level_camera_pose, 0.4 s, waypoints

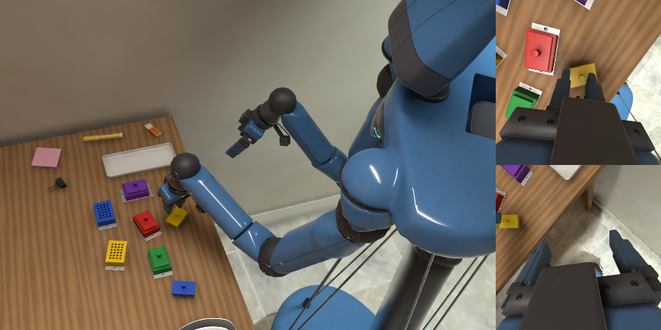R 70 1328 1283, -47 87 16, 32 0 95, 94. L -104 1422 1109, -16 97 20, 79 1 61, 26. Camera 1497, 6 74 67, 100 -7 0
R518832571453587516532500595094 L474856527484597520579501561026

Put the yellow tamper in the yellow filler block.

R517832571 L476856528482596519574500567026
